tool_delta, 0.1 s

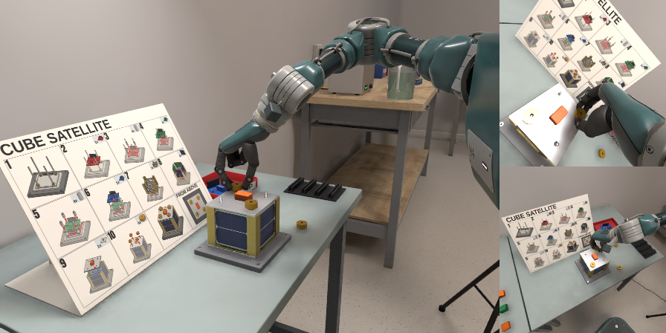R -27 297 792, 0 100 0, -98 0 20, 16, tips 15 32 124, 24 64 125, 6 62 125, -10 40 59, -21 40 54. Base. Camera 420, 0 31 95, 100 1 0

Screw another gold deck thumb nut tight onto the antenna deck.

R502500500500500555485t501512497i498491497m499494498r500501498l500501498 B500500500
